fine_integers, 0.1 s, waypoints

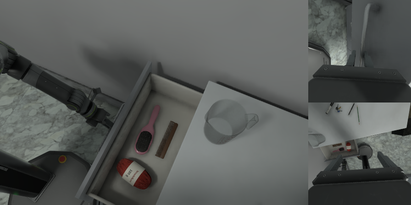R 597 87 765, 0 0 -100, 0 -100 0, 110. L 221 405 80, 61 7 -79, 78 9 62, 24. Camera 561 186 1219, -20 33 -92, 85 52 1
59673,8741,76548,31392,-8,-52,11000,22108,40466,8007,17380,19594,6741,2373

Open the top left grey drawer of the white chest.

59488,8659,76548,31404,2,-24,11000,21901,40500,8054,17406,19629,6711,3028
